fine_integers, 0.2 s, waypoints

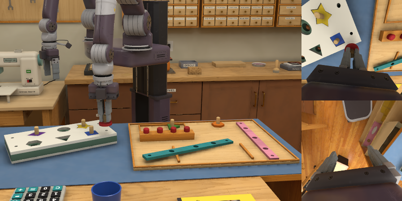R 324 -132 167, 0 0 -100, 0 100 0, 94. L 349 411 107, -1 0 -100, -72 69 1, 13. Base. Camera 925 1455 501, -57 -77 -27, -80 60 0
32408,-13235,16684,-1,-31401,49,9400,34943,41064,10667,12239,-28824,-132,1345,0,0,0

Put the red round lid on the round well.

32387,-13245,16683,2,-31408,18,9400,38453,36975,10608,11945,-28982,-6,0,-1,1,2
